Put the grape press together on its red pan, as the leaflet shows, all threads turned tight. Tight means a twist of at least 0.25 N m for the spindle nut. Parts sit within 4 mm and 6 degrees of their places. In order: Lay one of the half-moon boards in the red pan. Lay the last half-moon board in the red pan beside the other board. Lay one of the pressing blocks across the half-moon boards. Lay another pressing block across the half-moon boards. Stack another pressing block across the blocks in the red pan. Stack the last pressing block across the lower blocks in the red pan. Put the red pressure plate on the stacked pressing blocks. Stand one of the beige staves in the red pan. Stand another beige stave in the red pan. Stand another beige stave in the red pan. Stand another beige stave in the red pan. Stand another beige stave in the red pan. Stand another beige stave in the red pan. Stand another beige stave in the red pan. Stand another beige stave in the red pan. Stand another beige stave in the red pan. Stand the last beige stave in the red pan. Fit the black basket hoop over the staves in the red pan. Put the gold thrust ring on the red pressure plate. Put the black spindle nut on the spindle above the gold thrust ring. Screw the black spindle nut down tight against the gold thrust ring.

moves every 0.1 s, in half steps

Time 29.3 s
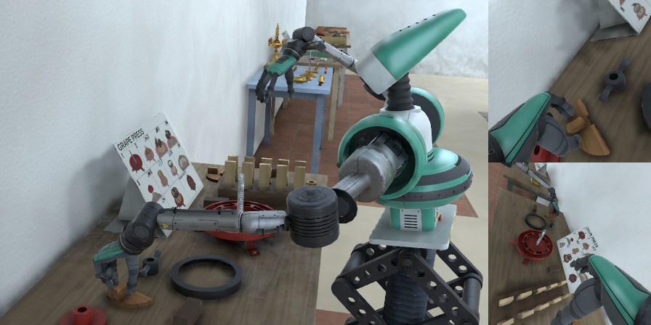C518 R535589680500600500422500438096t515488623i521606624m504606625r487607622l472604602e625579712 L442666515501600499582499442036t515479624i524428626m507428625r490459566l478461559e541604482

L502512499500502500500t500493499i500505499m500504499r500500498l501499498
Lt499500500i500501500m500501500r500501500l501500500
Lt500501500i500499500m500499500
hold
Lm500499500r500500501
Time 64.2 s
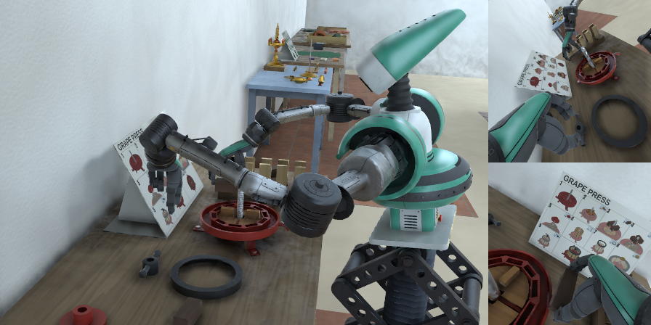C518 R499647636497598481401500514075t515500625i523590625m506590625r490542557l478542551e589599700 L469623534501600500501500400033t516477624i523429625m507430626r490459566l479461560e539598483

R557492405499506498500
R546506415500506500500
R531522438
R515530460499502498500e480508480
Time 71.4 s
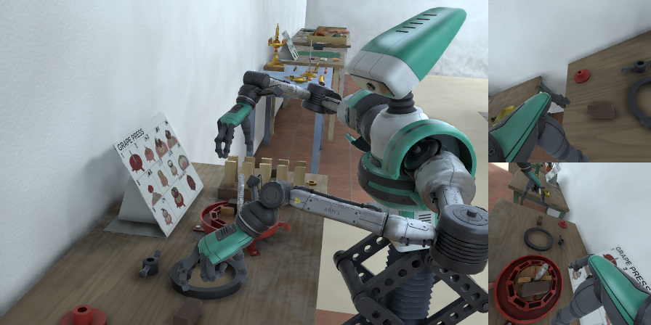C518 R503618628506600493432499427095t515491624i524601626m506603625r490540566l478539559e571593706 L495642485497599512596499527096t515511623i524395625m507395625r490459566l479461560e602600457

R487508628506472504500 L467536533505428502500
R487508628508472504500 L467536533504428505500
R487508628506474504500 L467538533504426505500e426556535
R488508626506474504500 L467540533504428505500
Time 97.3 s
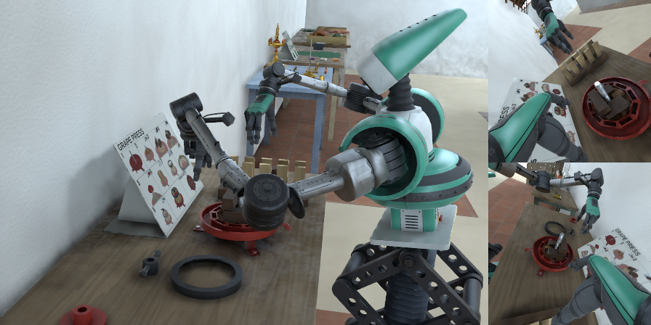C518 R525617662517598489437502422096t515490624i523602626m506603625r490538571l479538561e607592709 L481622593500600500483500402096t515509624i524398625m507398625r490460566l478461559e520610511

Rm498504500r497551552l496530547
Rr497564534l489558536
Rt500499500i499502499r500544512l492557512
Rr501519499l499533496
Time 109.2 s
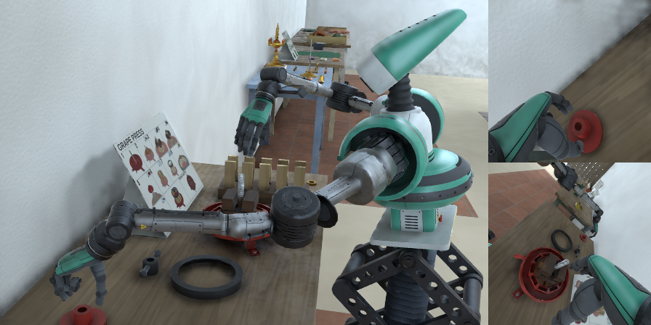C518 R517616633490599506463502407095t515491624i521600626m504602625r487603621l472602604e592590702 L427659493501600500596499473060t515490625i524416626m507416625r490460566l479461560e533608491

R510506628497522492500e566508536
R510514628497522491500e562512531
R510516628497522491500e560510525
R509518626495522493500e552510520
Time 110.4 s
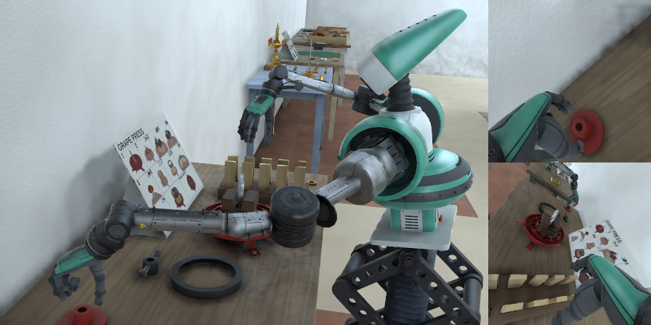C518 R522623685501600501436502423095t515491624i521600626m504602625r487603621l472602604e615594712 L427658493501600500596499474060t515490625i524416626m507416625r490460566l479461560e533608491

L499512498501500502500
L499526498
L499536498
L499536498
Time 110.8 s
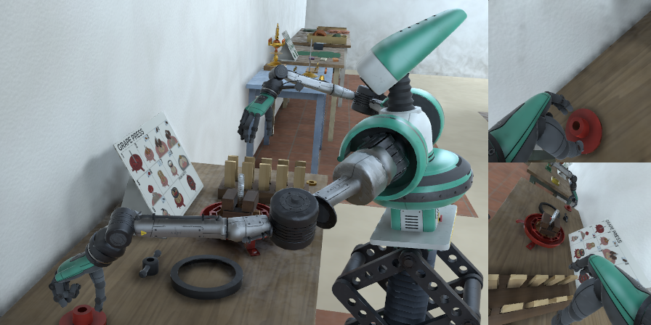C518 R522623685501600501436502423095t515491624i521600626m504602625r487603621l472602604e615594712 L427663492500600500596500474060t515490625i524416626m507416625r490460566l479461560e532610491

L500530500
L500524500
L500512500
hold
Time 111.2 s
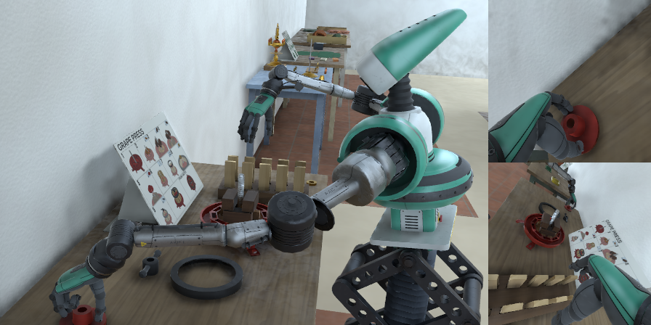C518 R522623685501600501436502423095t515491624i521600626m504602625r487603621l472602604e615594712 L427668492500600500596500474060t515490625i524416626m507416625r490460566l479461560e532612493

hold
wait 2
Lt500494500i500505500m500506500
Lt500489500i500511500m500511500
Lt500488500i500512500m500512500
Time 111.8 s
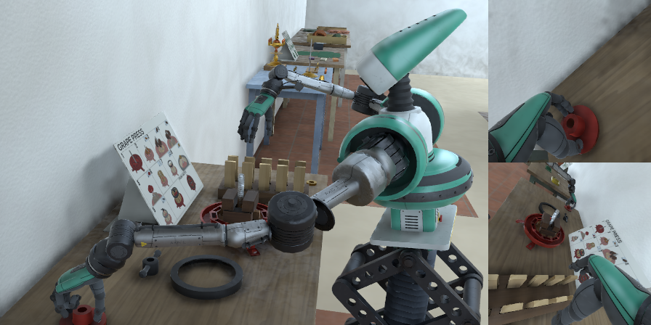C518 R522623685501600501436502423095t515491624i521600626m504602625r487603621l472602604e615594712 L427668492500600500596500474050t515486625i524421626m507421625r490460566l479461560e532612493

Lt500489500i500512500m500512500
Lt500490500i500511500m500511500
Lt500501500i500501500m500502500
Lt501489497i499507498m499505498r500500498l500500499
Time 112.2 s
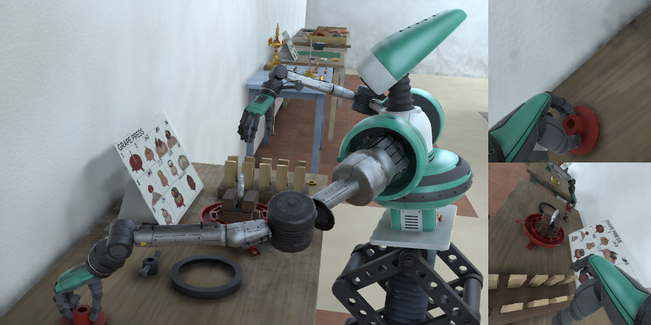C518 R522623685501600501436502423095t515491624i521600626m504602625r487603621l472602604e615594712 L426668492500600500596500474035t515479625i524429626m507430626r490460566l479461560e532612493

Lt502475492i498513496m499510495r500500497l500500497
Lt503466487i498518494m499515493
Lt503468489r500500497l501500497
Lt504467488i497520494m500517494r500500497
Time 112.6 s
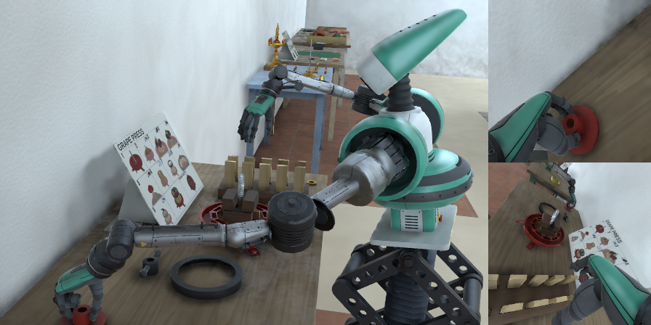C518 R522623685501600501436502423095t515491624i521600626m504602625r487603621l472602604e615594712 L427668492500600500596500474031t515476624i525430625m506431625r490460563l479461556e532612493

Lr500500497l501499498
Lr500500497l500500498
hold
L503490503r500499497l500500498
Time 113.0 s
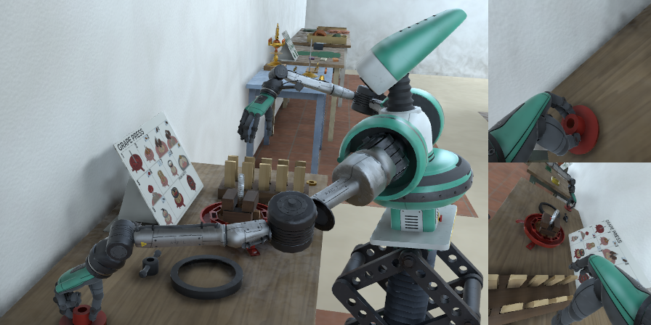C518 R522623685501600501436502423095t515491624i521600626m504602625r487603621l472602604e615594712 L427668492500600500596500474031t515477624i524430625m507431625r490460560l479460554e532612493

L507476508
L517458524501496502500
L532446548501492502500r499499498l500499499
L549438572500490500500
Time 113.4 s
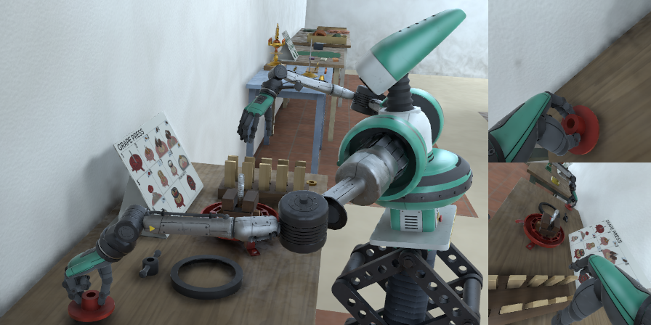C518 R522623685502600501436502423095t515491624i521600626m504602625r487603621l472602604e615594712 L430662497500600500597500477031t515477624i524430626m507431625r490459557l479460552e537608486

L564436588500488500500
L569438596500486500500r500499499l500499499
L570440600502486499500
L570440600502484499500
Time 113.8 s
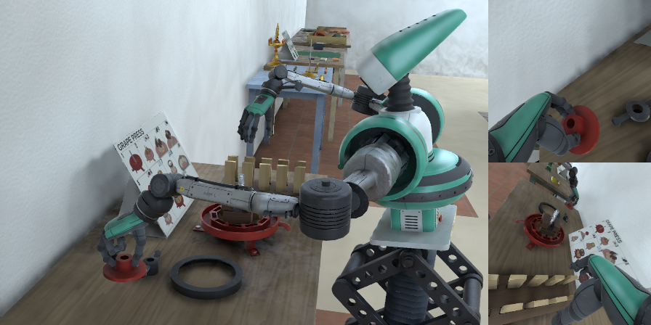C518 R522623685501600501436502423095t515491624i521600626m504602625r487603621l472602604e615594712 L444651517499600499599500486031t516477624i524430626m507431625r490458556l478458551e546598478

L572440599502484499500
L572440599502484499500
L570440598501484497500
L570442600501486497500
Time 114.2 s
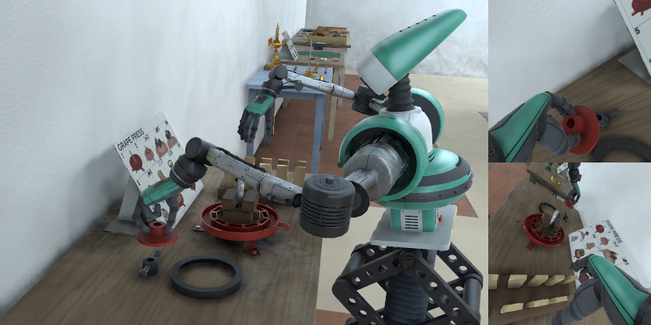C518 R522623685501600501436502423095t515491624i521600626m504602625r487603621l472602604e615594712 L461638540500600500600500499031t516477624i524430626m507431625r490458556l478458551e546596478

L568442601500486500500e458536532
L571444602500484500500e445542548
L571442602501484497500
L572444604501484497500
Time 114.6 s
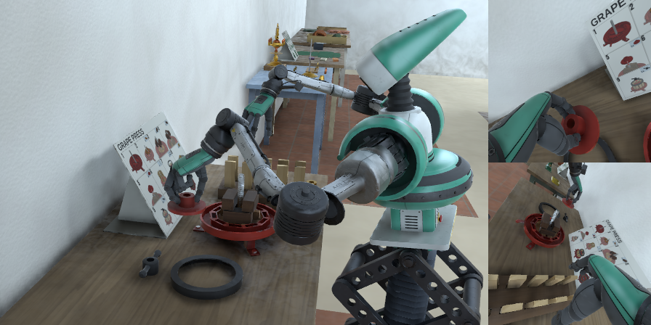C518 R522623685501600501436502423095t515491624i521600626m504602625r487603621l472602604e615594712 L476627561500600500599500511031t516477624i524430626m507431625r490458556l478458551e536604487

L572446604499486498500e423528598
L568452599499486498500e430492593
L561458586499488498500e445442571
L556462578500490500500e458408555
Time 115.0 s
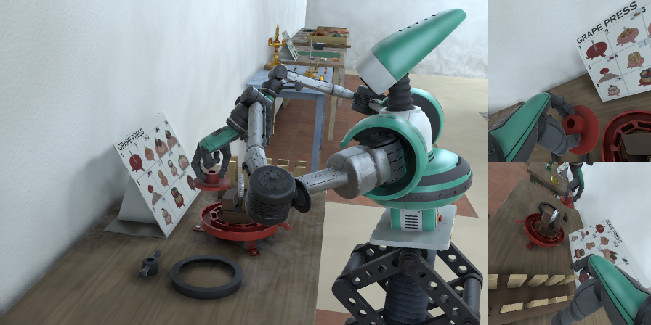C518 R522623685501600501436502423095t515491624i521600626m504602625r487603621l472602604e615594712 L490619581500600500598500521031t516477624i524430626m507432625r490458556l478458551e522603504

L556464580500488500500e465390562
L565466591501486497500e470386581
L565476591499486498500e479398590
L559490581500486500500e489424587
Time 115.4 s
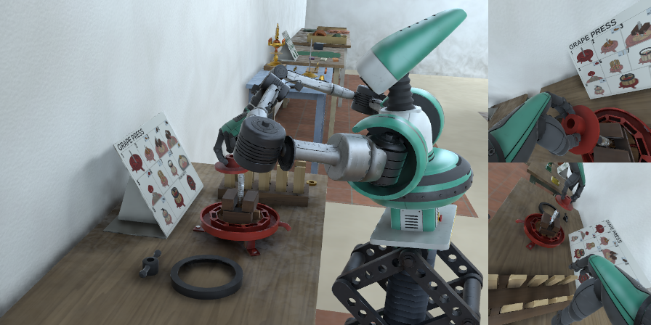C518 R522623685501600501436502423095t515491624i521600626m504602625r487603621l472602604e615594711 L503615599500600499595500530031t516477624i524430626m507432625r490458556l478458551e516581520

L544508558500490500500e495456568
L527524535502494499500e500472540
L512520517e502484516
Le500492506
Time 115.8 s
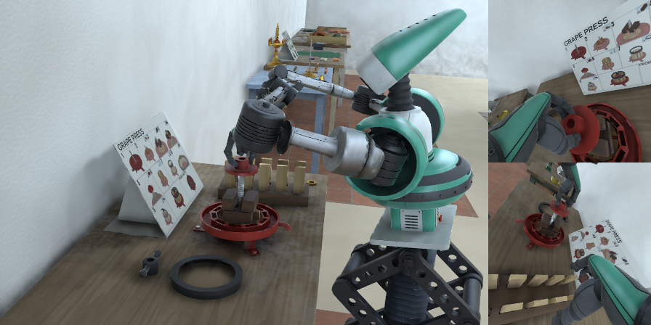C518 R522623685501600501436502423095t515491624i521600626m504602625r487603621l472602604e615594712 L508619605500600500594500534031t516477624i524430626m507432625r490458556l478458551e515574530

hold
L500494500
L500496500
hold
L501498497
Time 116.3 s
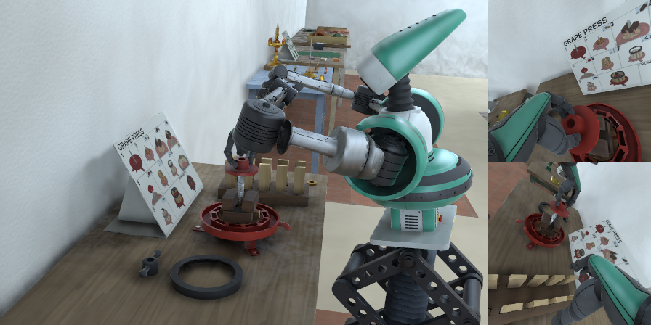C518 R522623685501600501436502423095t515491624i521600626m504602625r487603621l472602604e615594712 L508619605500600500594500534031t516477624i524430626m507432625r490458556l478458551e515574530

L502502495498500501500
L503506490e507490495
L502508493e504488494
L501506497e506484498
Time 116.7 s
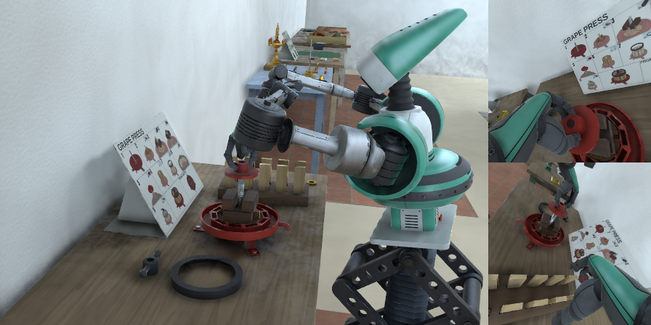C518 R522623685501600501436502423095t515491624i521600626m504602625r487603621l472602604e615594711 L508622604500600499594500534031t516477624i524430626m507432625r490458556l478458551e516573529

L502508499e504488499
L502510499e503490497
L500520500e504486501
L500528500e506482504
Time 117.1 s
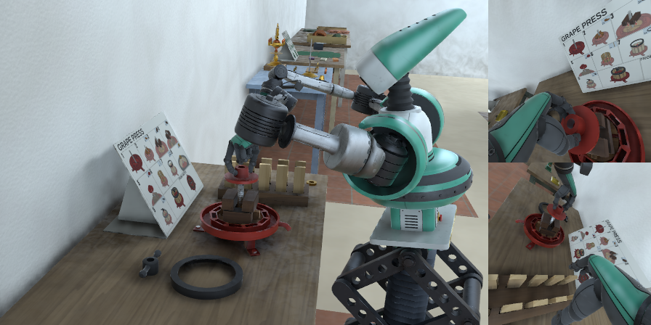C518 R522623685501600501436502423095t515491624i521600626m504602625r487603621l472602604e615594712 L508626604500600499594500534031t516477624i524430625m507432625r490458556l478458551e516570529

L502534499e505486507
L502532499e500500506
L500528500e497508503
L500526500e496508501
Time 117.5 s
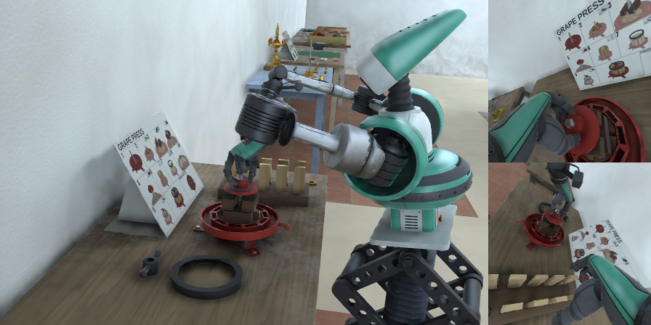C518 R522623685501600501436502423095t515491624i521600626m504602625r487603621l472602604e615594712 L508634604500600499594500534031t516477624i524430625m507432625r490458556l478458551e516570531

L502520499
L502514499
L500510500
L500504500
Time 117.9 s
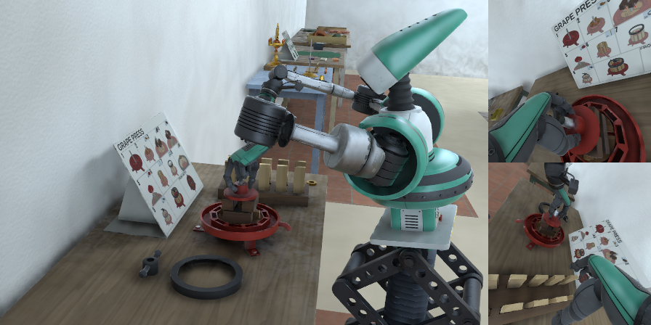C518 R522623685501600501436502423095t515491624i521600626m504602625r487603621l472602604e615594712 L508637604500600499594500534031t516477624i524430625m507432625r490458556l478458551e516571531

hold
hold
R521498522 L502502499t501475493i498513497m499512496
R542496546 Lt500493499i499504499m500504499
R566496572 Lt500501500i500499500m500499500
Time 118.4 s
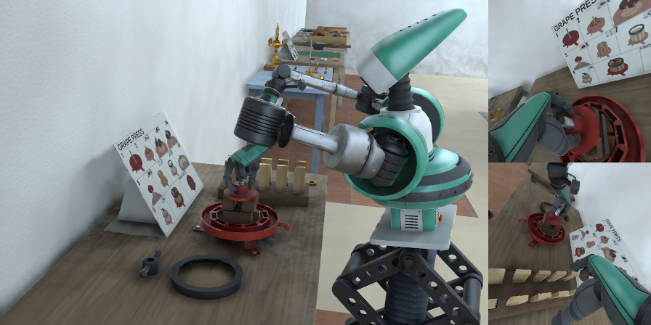C518 R527623690501600501436502423095t515491624i521600626m504602625r487603621l472602604e619594712 L508637604500600500594500534032t516478624i524430626m506431625r490458556l478458551e516571531

R580496586 Lt500501500i500499500m500499500
R588496596 Lt500501500i500498500m500498500
R590496597 Lt500502500i500498500m500498500
R593496598 L500500500t500506500i500494500m500494500r500501502l500501501
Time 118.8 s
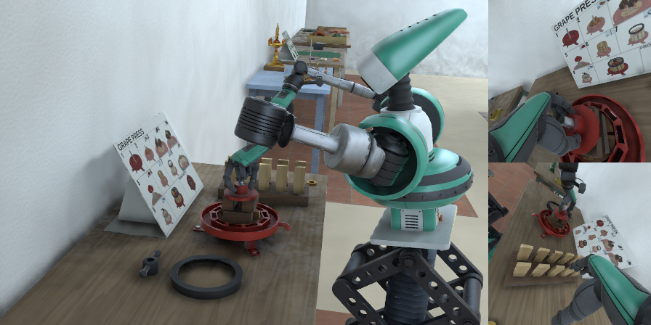C518 R545622709501600501436501423095t515491624i521600626m504602625r487603621l472602604e635594713 L508637604500600500594500534037t516480625i525427626m507429626r490458556l478458551e516571531

R593498598 L500494500t500509500i499491500m500490500r500501504l500502504
R591498599 L501468502500502500500t500506500i499494500m500492500l500501503
R591498599 L502442506500506500500r500501506l501501505
R591498599 L506438517500514500500r500501505
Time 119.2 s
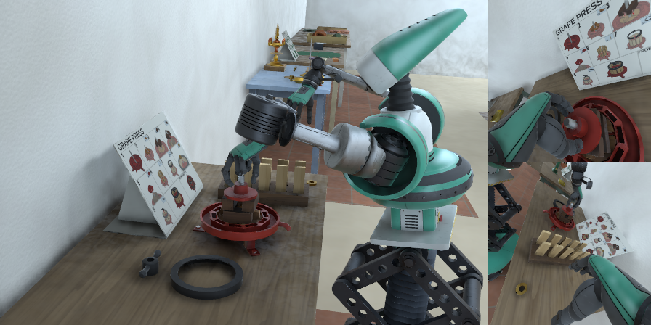C518 R562622727501600501436501423095t515491624i521600626m504602625r487603621l472602604e646593712 L508633604500600500594500533053t516487625i524419626m507420626r490459560l478460554e517569530

R590500597 L508448529500524500500r500501505l500500503e508476505
R584502591 L511462541500536500500r500500502l500500502e509478512
R572504582 L514472550500544500500t499499500r500500502
R557508564 L518484562500552500500
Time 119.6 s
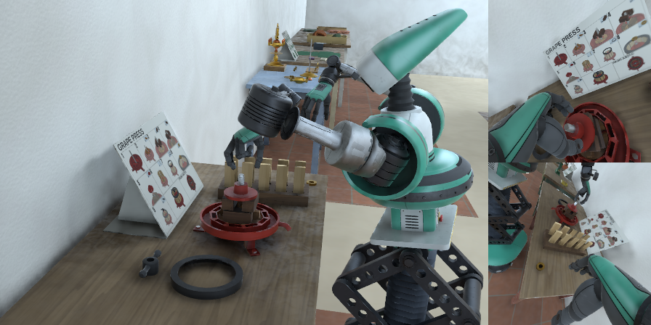C518 R582622749501600500436500423095t515491624i521600626m504602625r487603621l472602604e649592711 L511623613500600499600500508053t515487625i524419626m507419626r490460565l478460558e518565532

R542510545 L519492570500560500500l501500501
R521508524 L521500575503564501500
L522506577503566501500e494512519
L522512577502568499500e495512521
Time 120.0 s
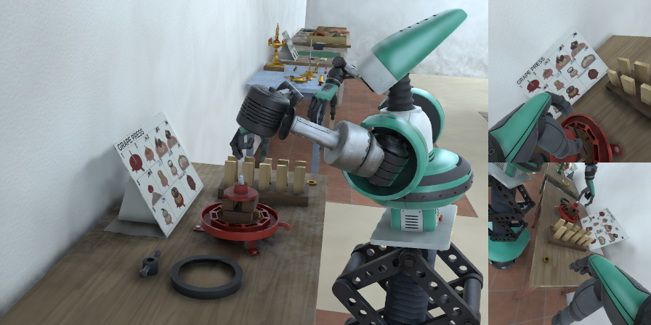C518 R588623755501600500436501423095t515491624i521600626m504602625r487603621l472602604e647592712 L515622629500600499593500463053t515487625i524419626m507419626r490460566l479460559e517567537

L522514577502568499500
L522518577502566499500
L522520577502566499500
L522520577502566499500
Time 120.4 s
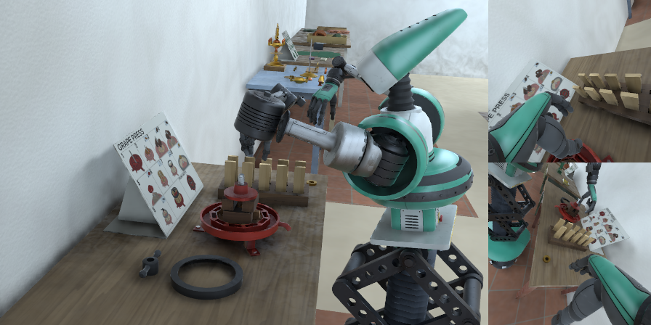C518 R588623755501600500436501423095t515491624i521600626m504602625r487603621l472602604e647592712 L520626645500600498565499424053t515487625i524419626m507419626r490460566l479460559e515572543

L522520577504566499500e497528544
L522522577504568499500
L521522575502566499500
L519522570502560499500
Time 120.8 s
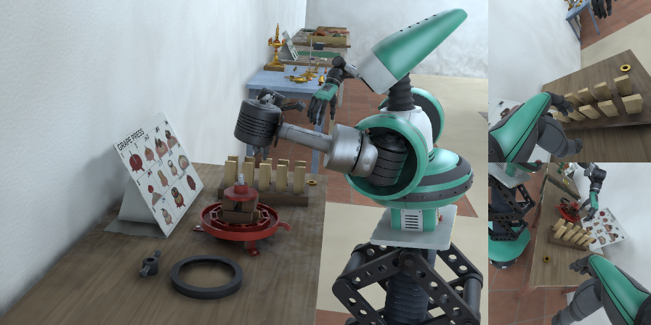C518 R588623755501600500436501423095t515491624i521600626m504602625r487603621l472602604e647592712 L524630661500600499521499402053t515487625i524419626m507419626r490460566l479460559e515579554

L516522562502552499500
L513522548502542499500
L510520535502530499500
L506514517502516499500
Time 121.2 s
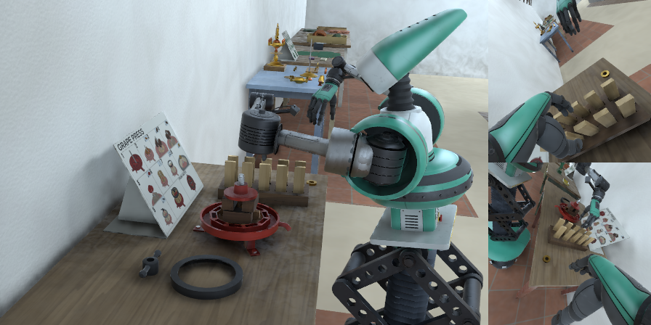C518 R588623755501600500436501423095t515491624i521600626m504602625r487603621l472602604e647592712 L527635672500600499489499401053t515487625i524419626m507419626r490460566l479460559e517587565

hold
hold
hold
L500500500
